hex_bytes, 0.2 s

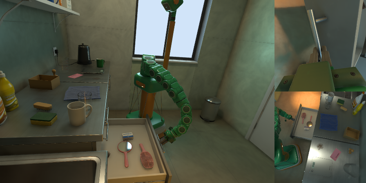R 255 830 918, -71 70 -8, -69 -72 -10, 12. Camera 861, 3 39 92, 100 -8 0

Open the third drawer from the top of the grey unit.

8027F77F6800800800FFF
